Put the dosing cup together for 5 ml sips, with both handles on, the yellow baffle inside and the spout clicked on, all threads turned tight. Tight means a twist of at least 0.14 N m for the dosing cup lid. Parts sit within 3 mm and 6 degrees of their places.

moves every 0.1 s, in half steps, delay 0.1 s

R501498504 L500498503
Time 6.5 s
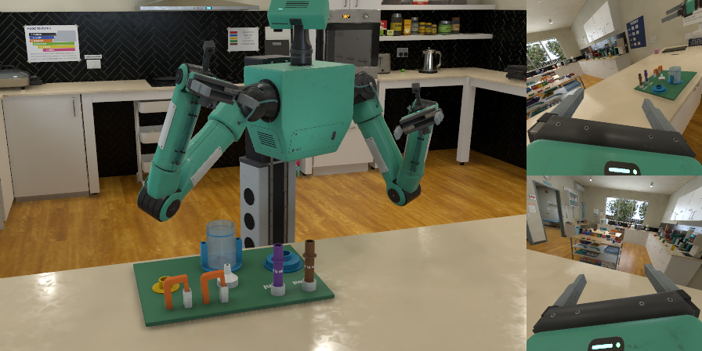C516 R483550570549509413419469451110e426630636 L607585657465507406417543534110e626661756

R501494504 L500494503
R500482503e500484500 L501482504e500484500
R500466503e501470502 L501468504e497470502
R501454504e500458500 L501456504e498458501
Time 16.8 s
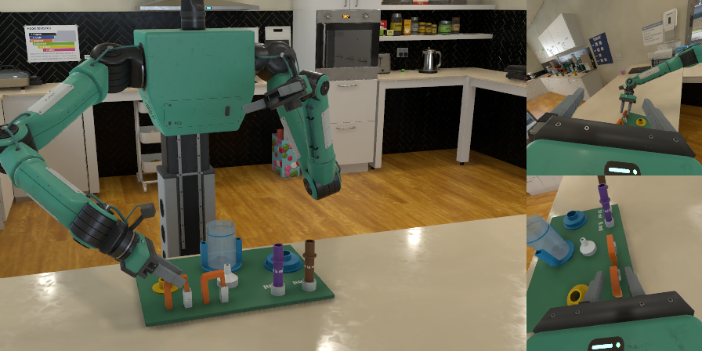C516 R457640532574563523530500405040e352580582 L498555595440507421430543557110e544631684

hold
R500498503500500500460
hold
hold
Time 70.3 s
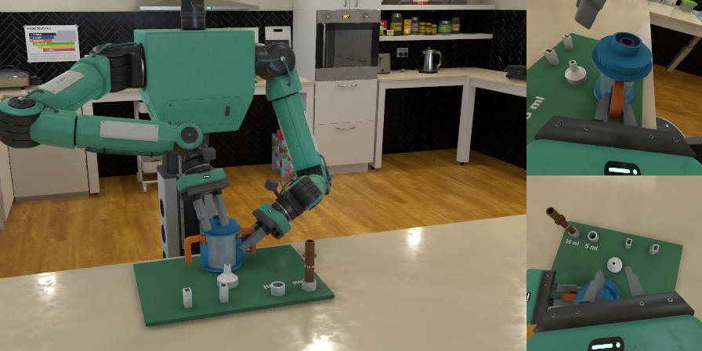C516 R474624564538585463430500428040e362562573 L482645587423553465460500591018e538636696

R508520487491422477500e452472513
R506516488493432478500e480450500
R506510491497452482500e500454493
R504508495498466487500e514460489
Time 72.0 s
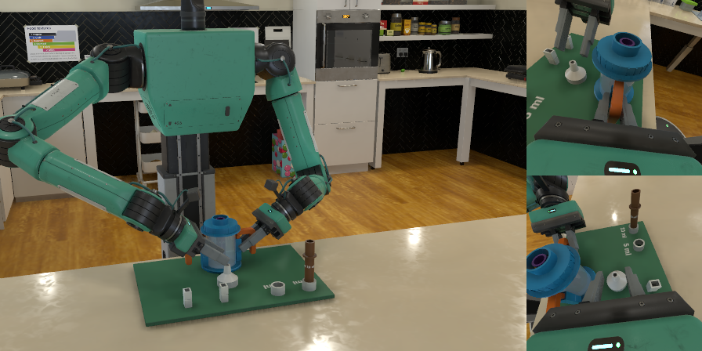C516 R478639558576560525531500405040e355575579 L482645587423553465460500591018e538636696

R502506503502500499500
R506514505502498499500
R510524507
R513530508
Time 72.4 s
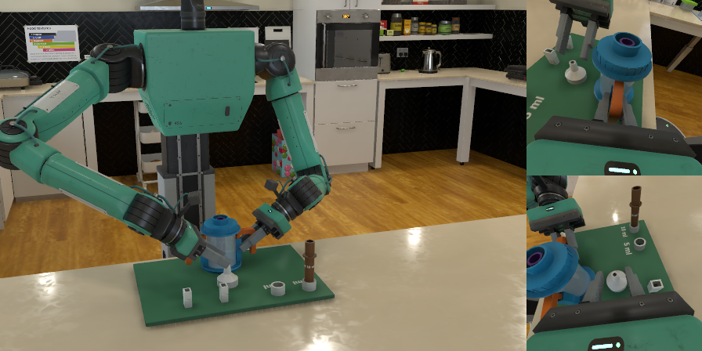C516 R479642559576559526532501405040e356577579 L482645587423553465459500591018e538636696

R512528506
R509518506
hold
hold
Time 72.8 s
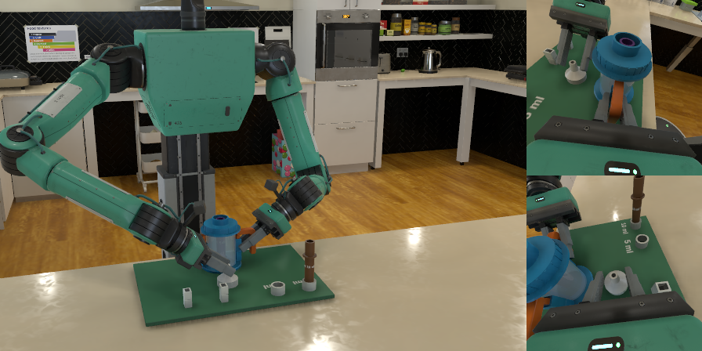C516 R481647560576559526532501405040e359580579 L482645587423553466460500591018e538636696

R500498503500500500460
hold
hold
hold
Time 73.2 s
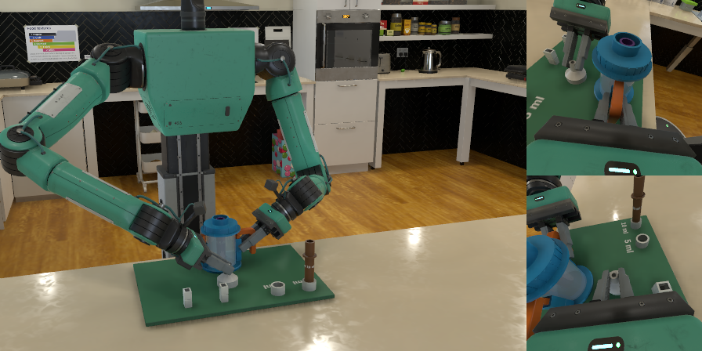C516 R481647560576559526532501405015e359580579 L482645587423553465460500591018e538636696

hold
hold
R501480502
R500456503
R499424508500504500500
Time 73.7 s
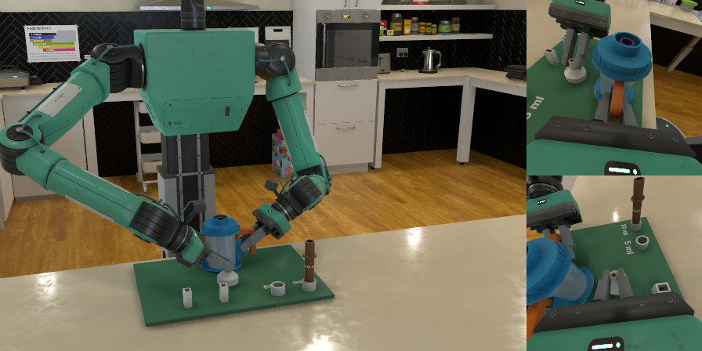C516 R481645560576559526532501405014e359580579 L482645587423553466460500591018e538636696

R499400516501506502500
R496388525501512504500e474416485
R497390537499518506500
R496404548499522506500
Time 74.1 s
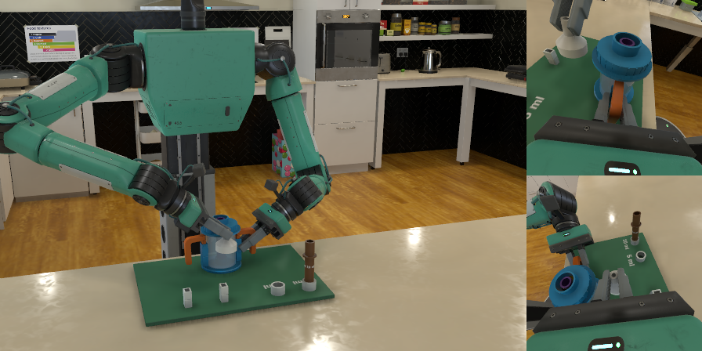C516 R480624563576561521525501403014e353567577 L482645587423553466460500591018e538636696

R493420555500526507500
R490440557500528507500
R491462559500528507500e493458500 Le498500494
R492480556500526507500e494506505
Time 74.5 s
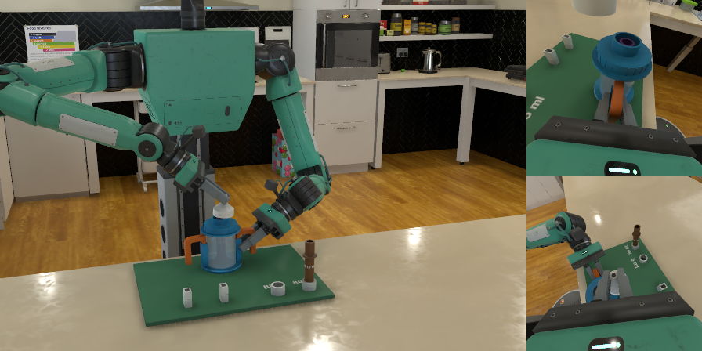C516 R479609575576565506506501400014e348545576 L482645587423553465460500591018e538636696

R493500545500524507500e497530502
R496516535499520506500e504534499
R498528521
R500528510498504501500
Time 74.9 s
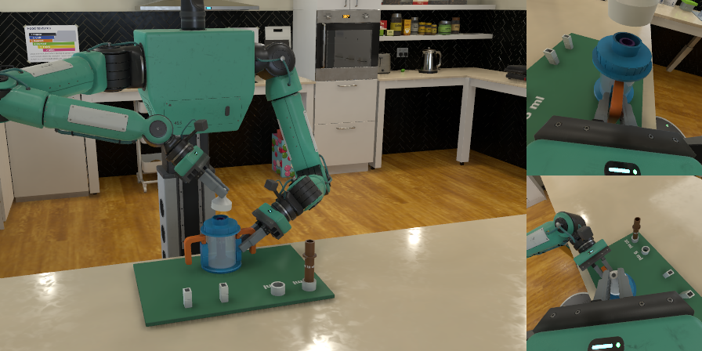C516 R477610583572569494491501400014e347549576 L482645587423553465459500591018e538636696

R500518503
hold
hold
hold
R500508503
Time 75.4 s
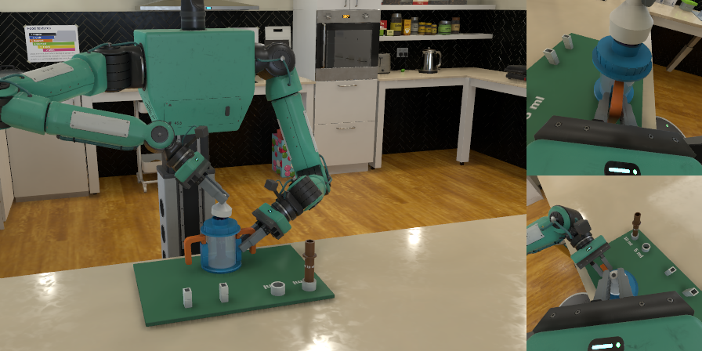C516 R477613584572569493490501401014e348553577 L482645587423553465460500591018e538636696

R497516502502500499500
R497514502
R495506504
R494502505
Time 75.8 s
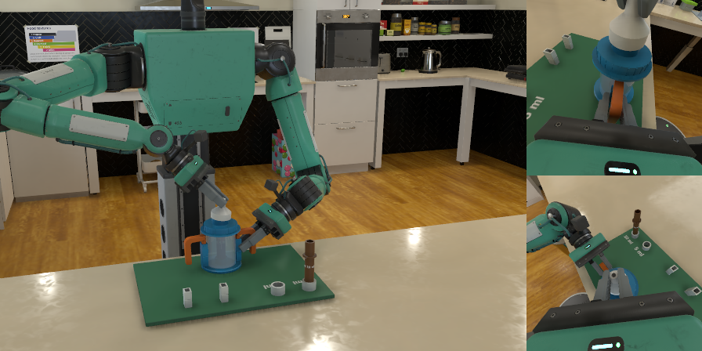C516 R477616584572569494490502401014e347554577 L482645587423553466460500591018e538636696

R492500503499500498500
R492502503498500491500
R494504502499500486500
R495504504499500488500
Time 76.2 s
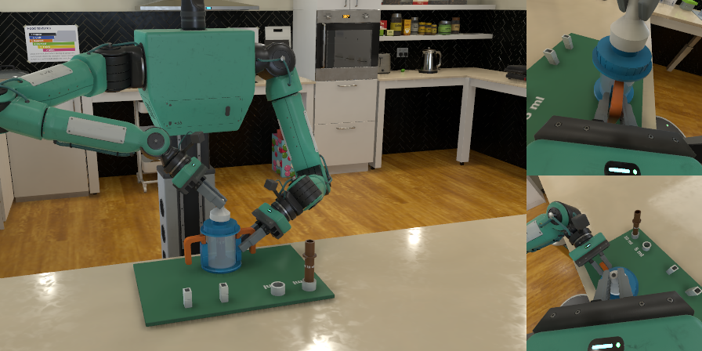C516 R476616584575566493490501401014e344556579 L482645587423553466460501591018e538636696

hold
hold
hold
R500506503499500498500
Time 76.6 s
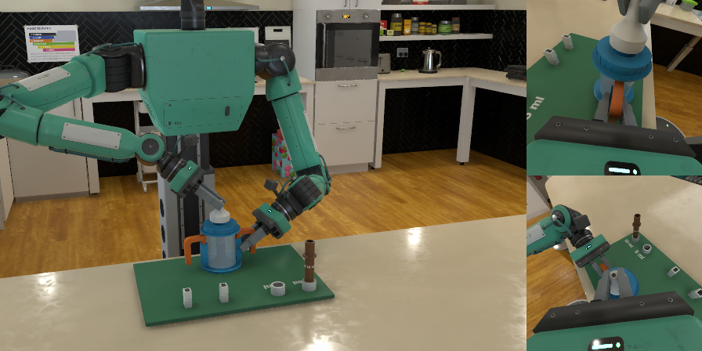C516 R475617584579561493490501401014e342559581 L482645587423553466460500591018e538636696

R500514503498500494500
R500518503
R500520503
R500526503
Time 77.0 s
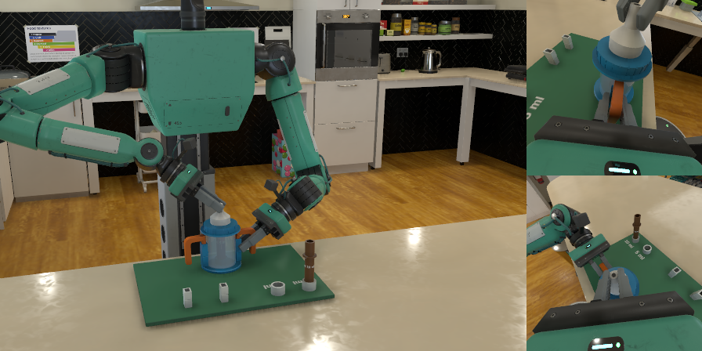C516 R475618584581559492490501401014e341562582 L482645587423553466460500591018e538636696

R500532503e508508497
R498534501
R498536501
R498534501
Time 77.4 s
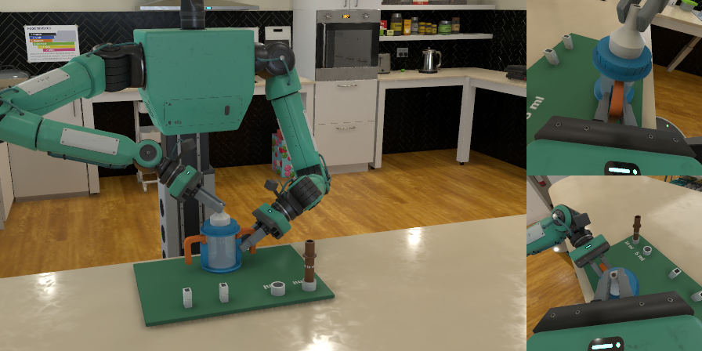C516 R475619584582557492490500400014e341563582 L482645587423553465459500591018e538636696

R498530501
R498520501
R498508501
R500500503
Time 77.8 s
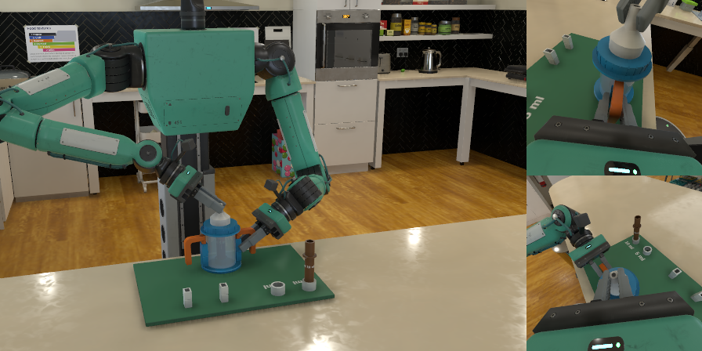C516 R475619584582557492490501400014e341563582 L482645587423553465459500591018e538636696

R500494503
R498492504
R498492504
hold
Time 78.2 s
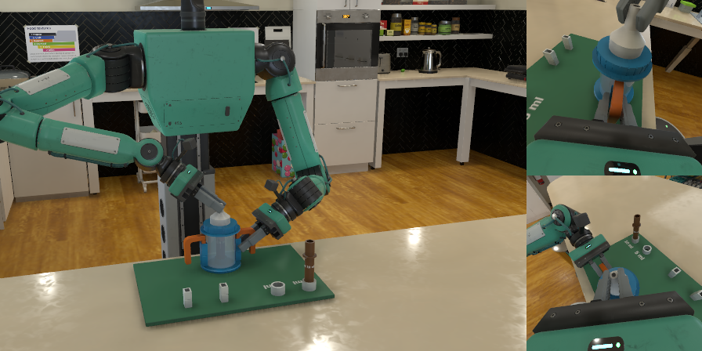C516 R475618584581559492490501401014e341562582 L482645587422552466460500592018e538636696

hold
R500498503
R500500503501500502518 L502502503499500498522
L501502502
L501500502
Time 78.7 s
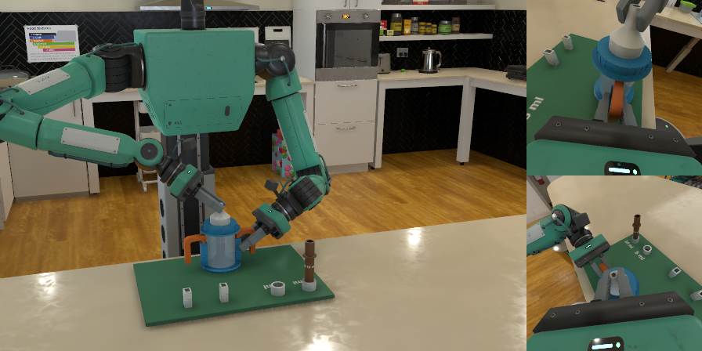C516 R475618584581559492490501401014e341562582 L482645587422552466460500592020e538636696

hold
R500496503 L502496503
R492482503 L517486510
R482464503 L536474518
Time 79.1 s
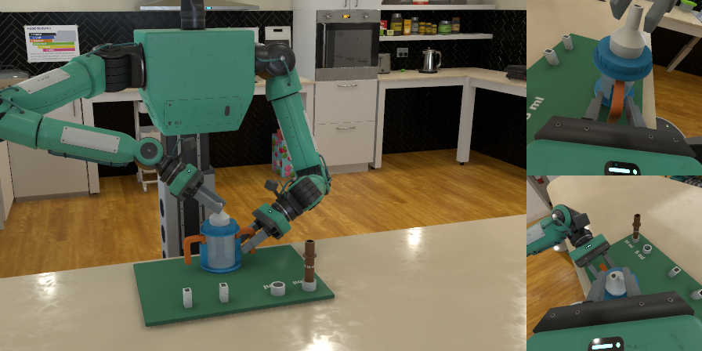C516 R475618584580559493490501401032e341561581 L482645587422553466460501592040e538636696

R464448499e464446512 L559456529
R447436489500500500540e451424521 L575438537
R432438478499500498540 L575424537
R428448473500498500540 L561422532500500500540
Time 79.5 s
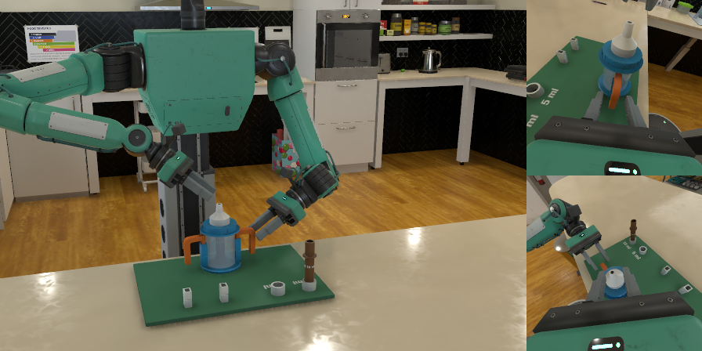C516 R468608582580559492490501401036e333551585 L494637592423553465460501591040e547634700

R443464477500498500522 L541438522
R465478483500500500500 L524460512
R484490492 L512480506
hold
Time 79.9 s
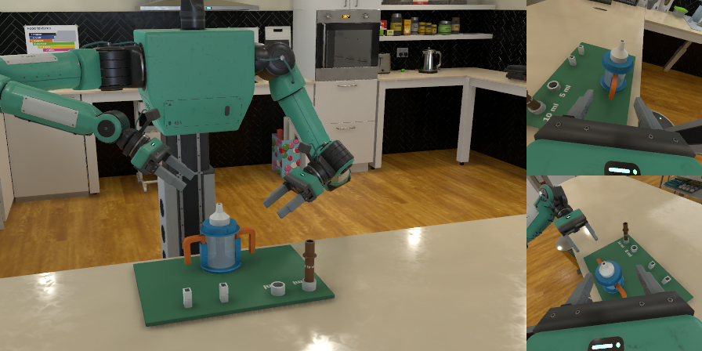C516 R455600577581559493490501400080e323541593 L503624597423553465459501591080e555630702

hold
hold
hold
hold
hold
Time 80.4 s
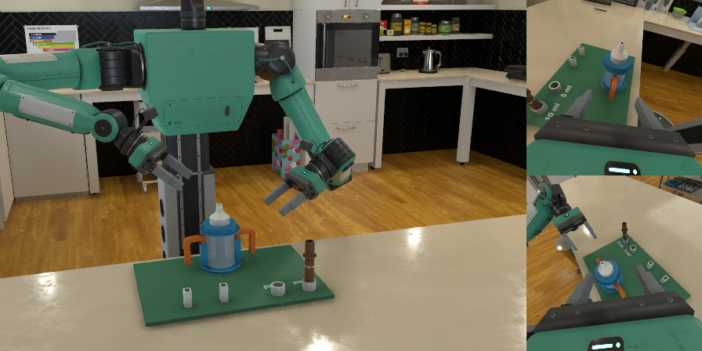C516 R455599577580559493490501400080e322540594 L504623597423553465460501591080e555629702

hold
L501500502
R502500503
hold
L501498502
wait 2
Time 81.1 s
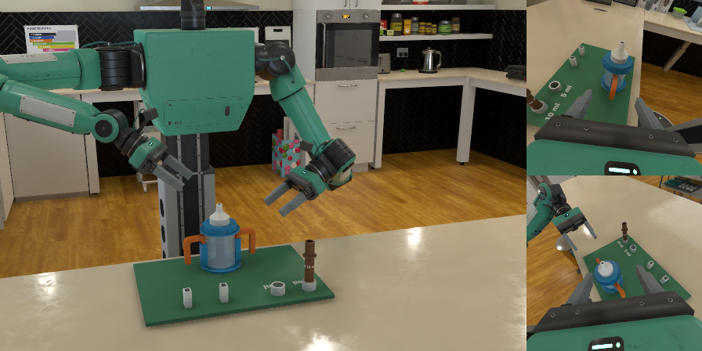C516 R455600577580559493490501400080e322541593 L504623597423553465460501591080e555629702

hold
hold
hold
hold
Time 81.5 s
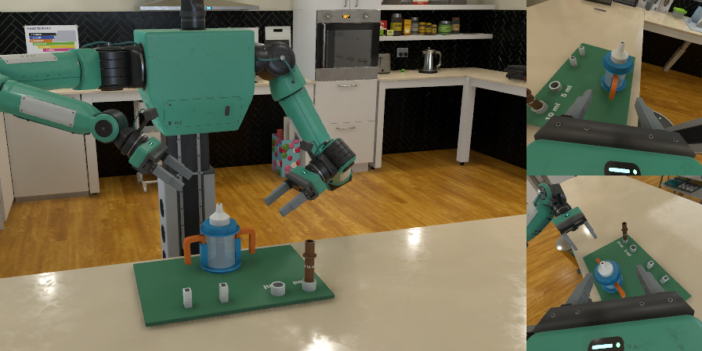C516 R455600577580559493490501400080e322541593 L504623597423553465460501591080e555629702

hold
hold
hold
hold
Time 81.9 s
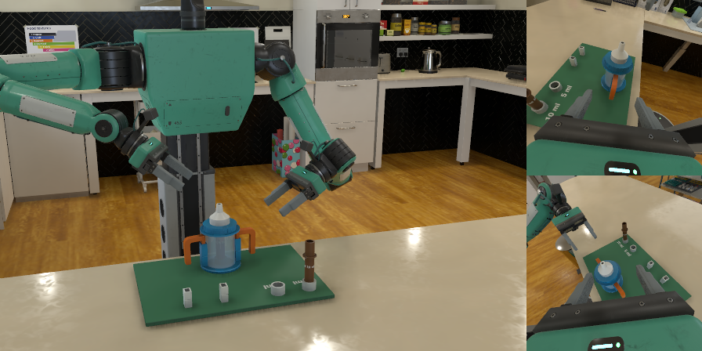C516 R455600577580559493490501400080e322541593 L504623597423553465460501591080e555629702

done
